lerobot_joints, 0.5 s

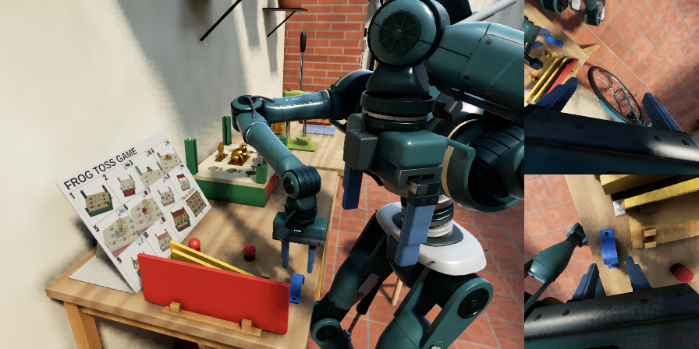R joints 87 7 -106 110 -98 75 44, 302 38 71, -1 0 -100, 87 -49 -1, 46. L joints 143 72 -111 121 -62 107 -130, 319 314 353, 0 0 -100, 0 100 0, 110. Torso joints 403. Base. Camera 532 605 563, -22 -89 -40, -97 24 1
{"right_j1.pos": 86.8, "right_j2.pos": 7.0, "right_j3.pos": -106.1, "right_j4.pos": 110.3, "right_j5.pos": -98.3, "right_j6.pos": 75.3, "right_j7.pos": 44.1, "right_grip.pos": 41, "left_j1.pos": 143.0, "left_j2.pos": 72.5, "left_j3.pos": -111.1, "left_j4.pos": 121.0, "left_j5.pos": -61.6, "left_j6.pos": 107.4, "left_j7.pos": -130.0, "left_grip.pos": 100, "t1.pos": 403.2, "forward.pos": 0.0, "left.pos": 0.0, "turn_left.pos": 0.0}

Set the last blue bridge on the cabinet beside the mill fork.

{"right_j1.pos": 85.7, "right_j2.pos": 6.6, "right_j3.pos": -107.1, "right_j4.pos": 109.5, "right_j5.pos": -100.1, "right_j6.pos": 74.5, "right_j7.pos": 45.5, "right_grip.pos": 41, "left_j1.pos": 143.0, "left_j2.pos": 72.4, "left_j3.pos": -111.1, "left_j4.pos": 120.9, "left_j5.pos": -61.6, "left_j6.pos": 107.5, "left_j7.pos": -130.0, "left_grip.pos": 100, "t1.pos": 403.1, "forward.pos": -0.1, "left.pos": -0.2, "turn_left.pos": 0.0}
